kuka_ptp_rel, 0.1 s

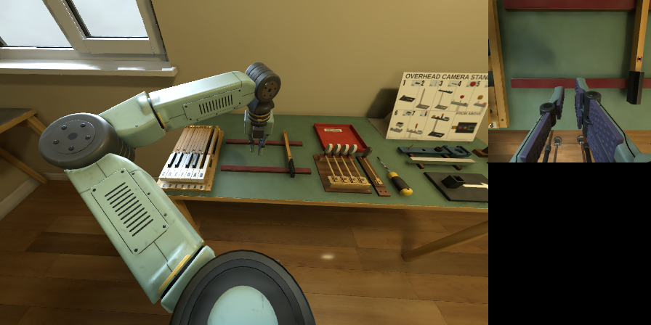R joints -54 108 76 115 76 89 -59, 681 -55 124, 17 -1 -99, -7 -100 0, 15. Torso joints 568. Camera 236 -2 518, 69 -1 -73, -2 -100 0

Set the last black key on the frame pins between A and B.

PTP_REL {A1 3.50, A2 0.35, A3 0.49, A4 -0.76, A5 0.14, A6 0.13, A7 -2.65}
SET_torso({t1 -1.1})
